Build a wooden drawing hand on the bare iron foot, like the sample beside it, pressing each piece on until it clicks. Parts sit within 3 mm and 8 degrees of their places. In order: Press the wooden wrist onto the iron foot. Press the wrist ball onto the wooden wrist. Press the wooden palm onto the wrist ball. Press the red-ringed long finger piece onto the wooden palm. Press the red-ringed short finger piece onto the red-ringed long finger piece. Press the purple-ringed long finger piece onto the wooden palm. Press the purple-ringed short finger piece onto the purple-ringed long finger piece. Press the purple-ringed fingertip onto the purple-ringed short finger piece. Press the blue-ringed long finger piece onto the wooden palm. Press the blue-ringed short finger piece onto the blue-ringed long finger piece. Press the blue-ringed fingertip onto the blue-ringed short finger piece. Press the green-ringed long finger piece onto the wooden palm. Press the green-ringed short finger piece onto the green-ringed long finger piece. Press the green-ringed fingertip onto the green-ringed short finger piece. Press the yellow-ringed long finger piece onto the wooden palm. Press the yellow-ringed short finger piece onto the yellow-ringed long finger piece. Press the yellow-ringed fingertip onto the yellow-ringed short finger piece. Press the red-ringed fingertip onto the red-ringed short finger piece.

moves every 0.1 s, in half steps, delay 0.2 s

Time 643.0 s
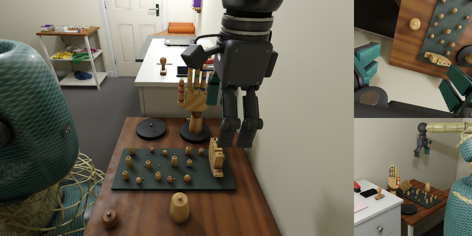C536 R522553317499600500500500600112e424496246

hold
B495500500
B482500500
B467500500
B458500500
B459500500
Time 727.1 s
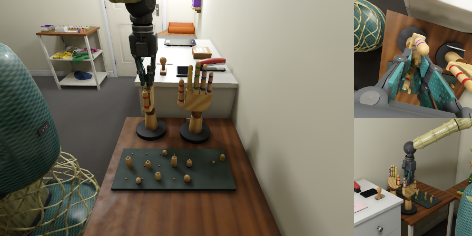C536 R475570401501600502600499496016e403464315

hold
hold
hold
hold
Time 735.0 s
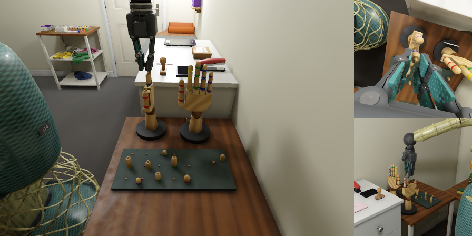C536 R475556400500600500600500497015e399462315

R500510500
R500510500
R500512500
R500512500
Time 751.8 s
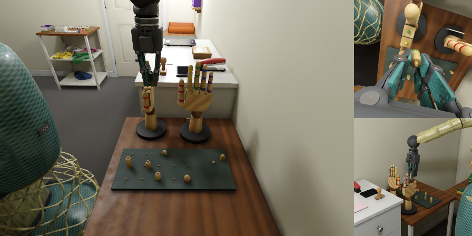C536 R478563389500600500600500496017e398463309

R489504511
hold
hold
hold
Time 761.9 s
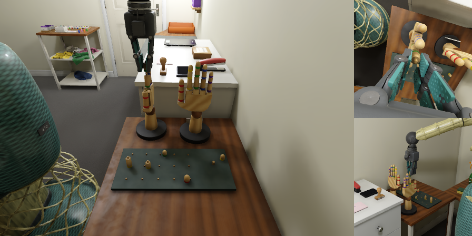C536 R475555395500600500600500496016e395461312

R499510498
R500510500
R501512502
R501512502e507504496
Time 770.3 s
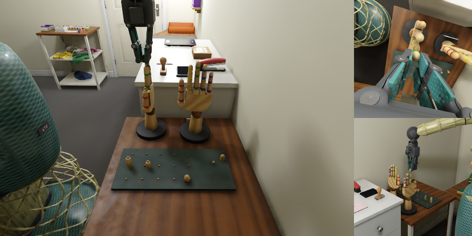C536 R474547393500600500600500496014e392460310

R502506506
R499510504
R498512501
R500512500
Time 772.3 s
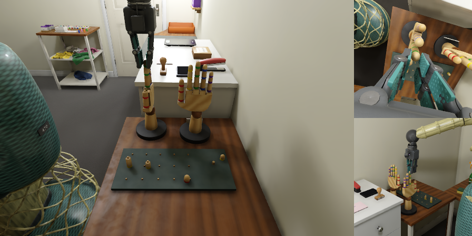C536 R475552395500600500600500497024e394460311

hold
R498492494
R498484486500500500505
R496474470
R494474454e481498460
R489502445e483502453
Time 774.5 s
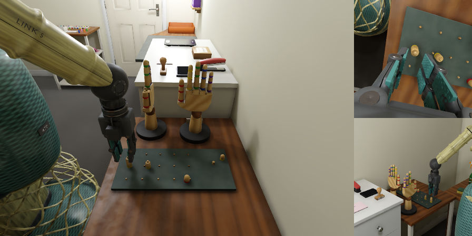C536 R461607347500600500600500496029e398468286

hold
R500510500
R500522500
R500536500
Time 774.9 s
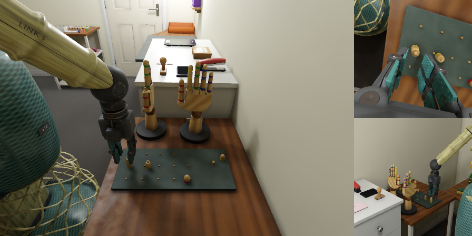C536 R461608347500600500600500496029e398468286

R501542502e532508520
R500538500e531510516
R500528500e522506511
Re510504508
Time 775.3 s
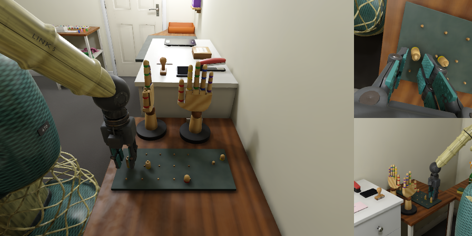C536 R461616347500600500600500496029e404469290

hold
R500500500
R500500500500500500471
hold
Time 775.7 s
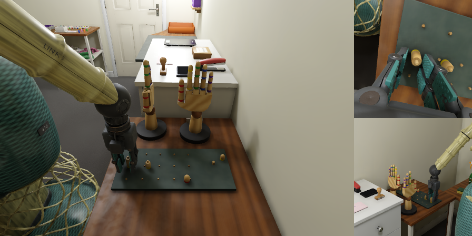C536 R461618347500600500600500496029e406470291

hold
hold
hold
hold
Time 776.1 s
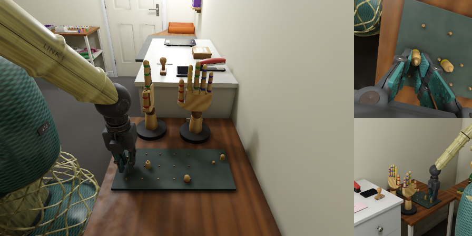C536 R461618347500600500600500496016e406470291

R500488500
R500474500
R498450501e465492476
R498428501e449490466
R500404500e438488461
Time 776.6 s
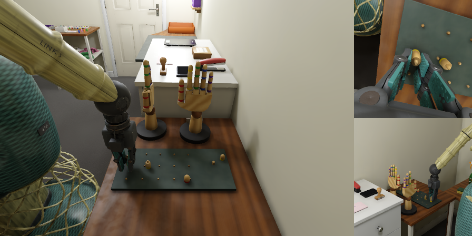C536 R461614347500600500600500496016e401468288

R501390504e434488464
R507388519e445488480
R514394536e465488501
R522406558e488486526
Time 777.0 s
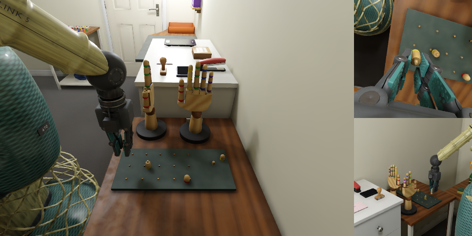C536 R462593348501600501600499496016e388466281

R529418577e508486545
R534426586e519488557
R534428588e522490558
R532432587e522492558
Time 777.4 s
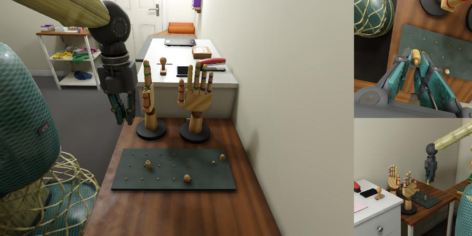C536 R466574361500600500600500496016e387462289

R528442581e524494558
R524474572e527498553
R516506560e529502548
R509522541500500500500e523504533
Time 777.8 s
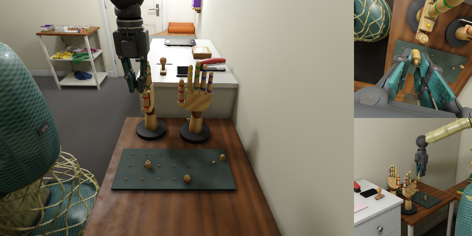C536 R473560379500600500600500496016e392461301

R504520524
R501512510
hold
hold
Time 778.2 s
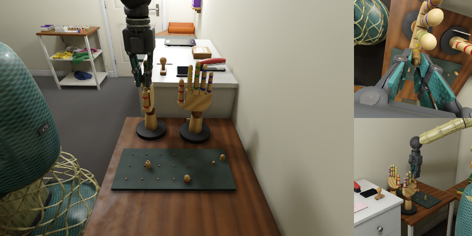C536 R474564386500600500600500496016e396462307

hold
R501502502
R500504506
R501504510
R501504512
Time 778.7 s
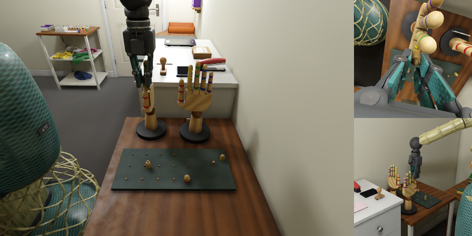C536 R474564387500600500600500497016e396462307

R501504510
R502508506
R501510502
R500512500
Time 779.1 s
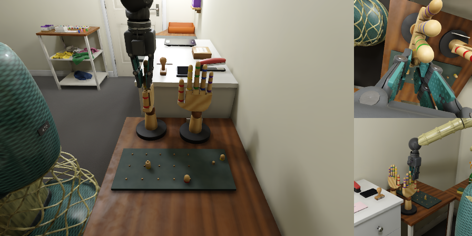C536 R474565389500600500600500497016e396462309

R500512500
R500512500
R500512500
R498512501
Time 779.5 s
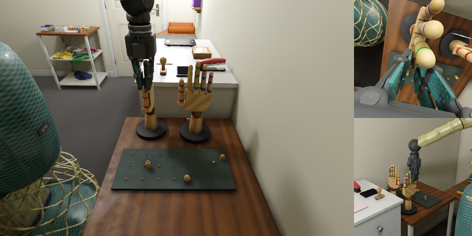C536 R475568389500600500600500497016e397462310

R498512501
R500516500
R500520500e512506499
R501524502
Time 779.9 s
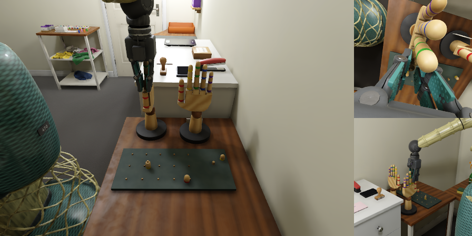C536 R474569389500600500600500496016e398462310

R502500501500500500500
R501500502498500501500
hold
hold
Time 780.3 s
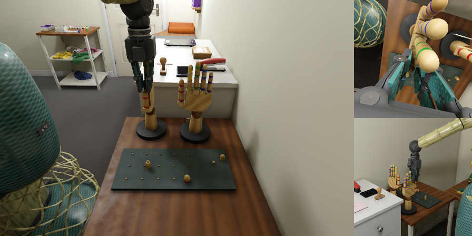C536 R475569389500600501600500496016e398462309

hold
hold
hold
R500500500500500500510
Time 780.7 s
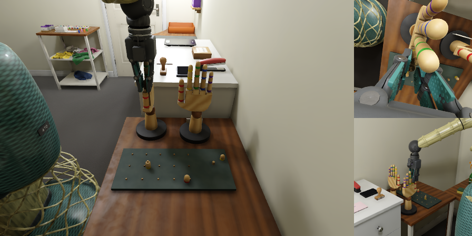C536 R474569389500600500600500496016e398462309

hold
hold
hold
R499496502
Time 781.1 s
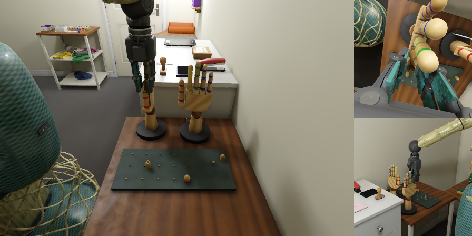C536 R475569389500600501600500496026e398462309

R498486501
R499472498
R500456494
R500454484498500501503
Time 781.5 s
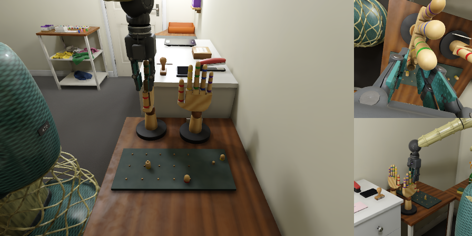C536 R474566389500600500600500496026e396462309

R501482465
R504518445e497504459
R506548424e504512447
R507562411e505514443
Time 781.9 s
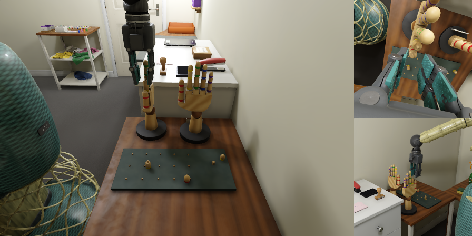C536 R475562383500600500600500496029e393461306

R504570406e505516443
R506572405e506516445
R506576405e508520446
R504582414e515520455
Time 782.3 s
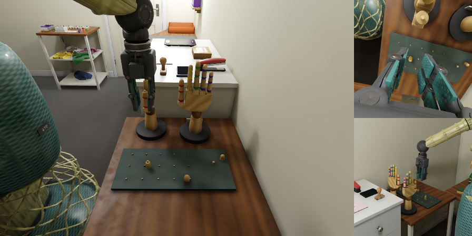C536 R476577362500600500600500496029e395465291

R503596435e529520476
R503604458e540520495
R503598481e547518512
R499582496e545514521
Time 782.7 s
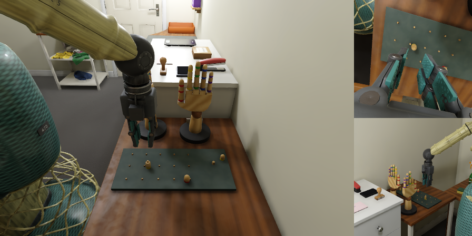C536 R477594348500600500600500496029e399469285

R498556501
R499532502
R500512500
hold
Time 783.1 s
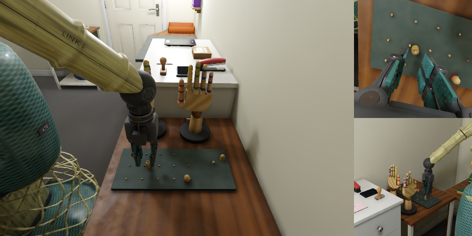C536 R477611346500600500600500496029e409472288

hold
R501506502
R501518502
R501530502
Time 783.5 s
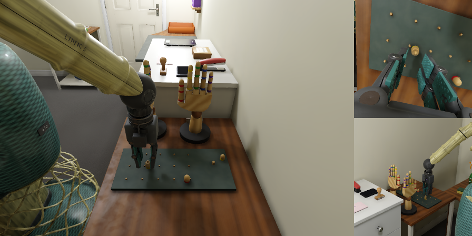C536 R477611346500600500600500496029e409472289

R500534500
R498530501
R498522501e515508500
Re507506494
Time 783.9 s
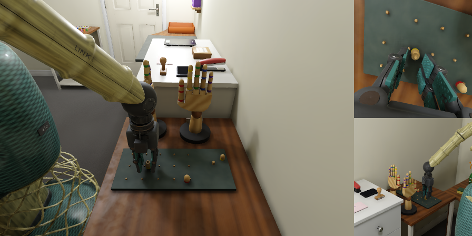C536 R477618346500600500600500496029e414474292

R500502500
hold
R501500502500498500471
hold
